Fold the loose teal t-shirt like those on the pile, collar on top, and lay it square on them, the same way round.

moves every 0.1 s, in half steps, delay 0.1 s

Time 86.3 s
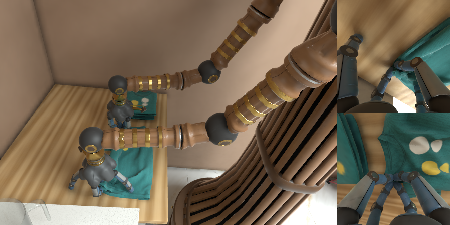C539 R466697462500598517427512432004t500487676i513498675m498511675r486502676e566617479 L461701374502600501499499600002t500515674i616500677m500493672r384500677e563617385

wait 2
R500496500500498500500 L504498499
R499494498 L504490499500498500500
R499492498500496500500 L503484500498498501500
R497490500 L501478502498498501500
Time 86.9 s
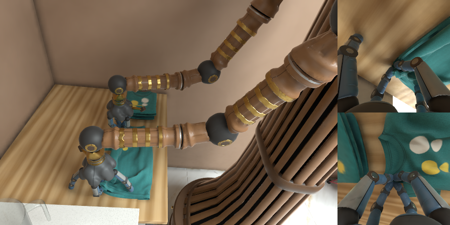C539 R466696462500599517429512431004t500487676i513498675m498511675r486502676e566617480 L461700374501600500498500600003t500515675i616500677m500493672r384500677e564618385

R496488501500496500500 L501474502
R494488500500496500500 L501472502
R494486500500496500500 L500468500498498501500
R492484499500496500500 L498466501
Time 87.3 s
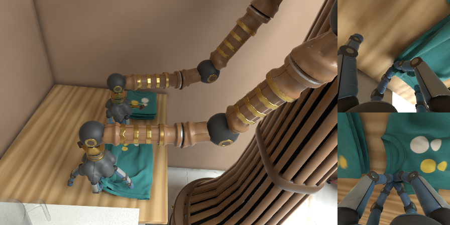C539 R464694462500599517431512429004t500487676i513498675m498511675r486502676e564616480 L461694375500600500497500600002t500515675i616500677m500493672r384500677e565618385

R489482499500496500500 L498462501
R489480499 L497460500
R487478501 L494458500
R486476499 L492456499
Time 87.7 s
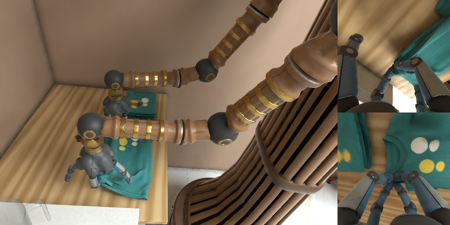C539 R461690462500598517432512428004t500487676i513498675m498511675r486502676e562615480 L460685375500600499497501600002t500515675i616500677m500493672r384500677e564617386

R483472499 L490454498
R480470499 L489454499
R479468500 L486452499
R479468500 L485450498
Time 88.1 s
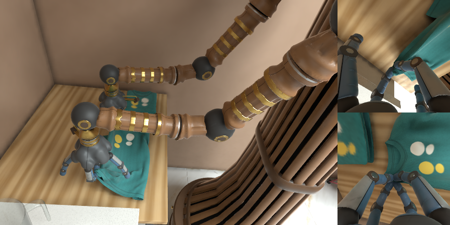C539 R457684461500598517432512428004t500487676i513498675m498511675r486502676e557613480 L457675374500600500497500600002t500515675i616500677m500493672r384500677e560615389

R476464500 L482448497
R475464498 L479448497
R473462500 L479448497
R472460501 L479448497
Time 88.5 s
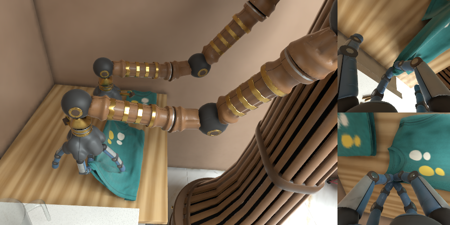C539 R451676461500598517432512428004t500487676i513498675m498511675r486502676e551609480 L452664374500600500497500600002t500515675i616500677m500493672r384500677e554611391

R474462501 L477450499
R476462500 L476450497
R473462500 L478452496
R473464500 L479454497e462470515
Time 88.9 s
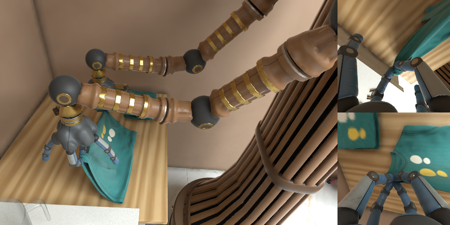C539 R444668461500599517432512428004t500487676i513498675m498511675r486502676e545605480 L446654373500600500497500600002t500515675i616500677m500493672r384500677e546607394

R476466500 L480458496
R479468500 L482458497
R482468500 L483462496
R484474500 L486468496
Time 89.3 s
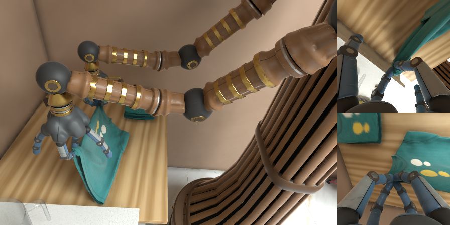C539 R439661461500599517432513428004t500487676i513498675m498511675r486502676e540600479 L442645373500600500497500600003t500515675i616500677m500493672r384500677e540602396

R492484499 L493482498
hold
L503498500
hold
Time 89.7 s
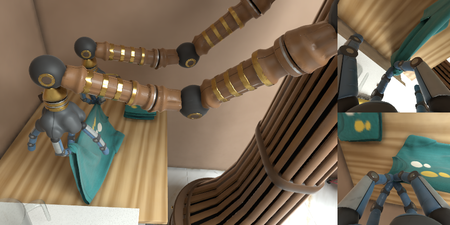C539 R438660461500599517432512428004t500487676i513498675m498511675r486502676e538599479 L441643372501600499497501600003t500515675i616500677m500493672r384500677e539601396

hold
R501498502
hold
hold
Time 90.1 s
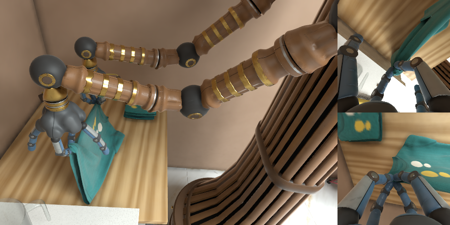C539 R437660461500599517432512428004t500487676i513498675m498511675r486502676e538599479 L441643372500600499497501600003t500515675i616500677m500493672r384500677e539601396

hold
hold
hold
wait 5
R503494500 L503494500
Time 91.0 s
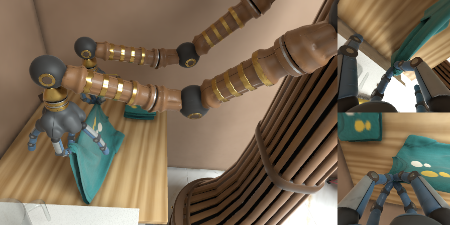C539 R437660461500599517432512428005t500487676i513498675m498511675r486502676e538599479 L441643372500600499497501600003t500515675i616500677m500493672r384500677e539601396

R503484500e491478502 L503484500e493480501
R503472500e491464502 L503470500e493466501
R503460500e492454499 L503458500e493456501
R506452500e492452497 L504452499e492454499
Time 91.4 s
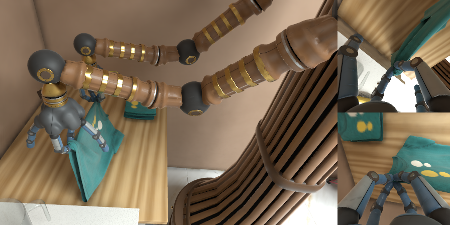C539 R437654461500599517432512428005t500487676i513498675m498511675r486502676e538594480 L441637372500600499497501600003t500515675i616500677m500493672r384500677e539595396

R503444500e490450498 L503446500e490450501
R503452500e490450498 L502452499e492452499
R501456502e490450498 L502454499e492452499
R503456500e490450498 L503456500e493454501
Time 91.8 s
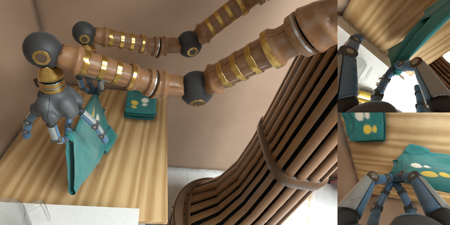C539 R438644461500599517432512428005t500487676i513498675m498511675r486502676e538584480 L441627372500600499497501600003t500515675i616500677m500493672r384500677e538586396

R503458500e492452497 L503458500e494454500
R503458500e492452497 L503460500e494454500
R503458500e490450498 L503458500e493454498
R503456500e492450499 L503456500e493454498
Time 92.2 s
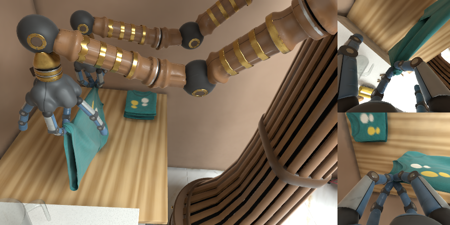C539 R438634461500599517432512428005t500487676i513498675m498511675r486502676e538575480 L441618372500600499497501600003t500515675i616500677m500493672r384500677e538577396

R503454500e492450499 L504454499e492452499
R503456500e490450498 L503456500e493452501
R503458500e492450497 L503458500e493452501
R503456500e490450498 L503456500e492452499
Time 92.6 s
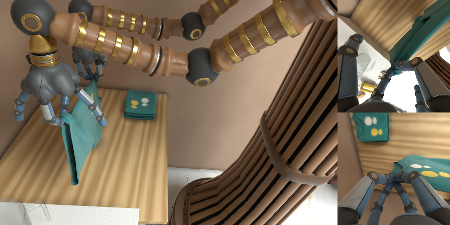C539 R437625461500599517432512428005t500487676i513498675m498511675r486502676e538566480 L441608372500600499497501600003t500515675i616500677m500493672r384500677e538567397

R503456500e490450498 L502456499e492454499
R503460500e490452498 L502460499e493454498
R503468500e492452497 L504468499e496456498
R503478500e493462498 L504478499e496466498
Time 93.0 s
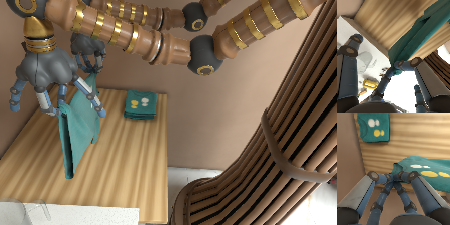C539 R437617461500599517432512428005t500487676i513498675m498511675r486502676e538557480 L441600372500600499497501600003t500515675i616500677m500493672r384500677e539558396

L503490500
L503496500
hold
hold
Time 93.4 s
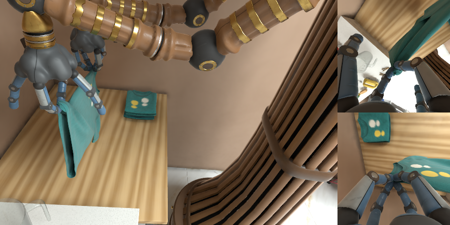C539 R437616461500599517432512428005t500487676i513498675m498511675r486502676e538555480 L441599372500600499497501600003t500515675i616500677m500493672r384500677e539557396

hold
hold
hold
hold
hold
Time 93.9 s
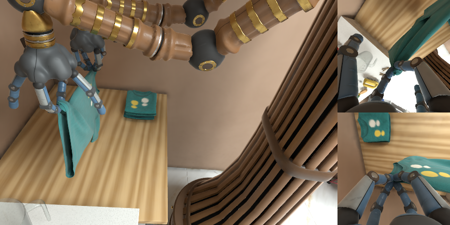C539 R437616461500599517432512428005t500487676i513498675m498511675r486502676e538555480 L441599372500600499497501600003t500515675i616500677m500493672r384500677e539557396

hold
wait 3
R503496500 L502498499
R494498500 L493498498
R484498500 L485498498
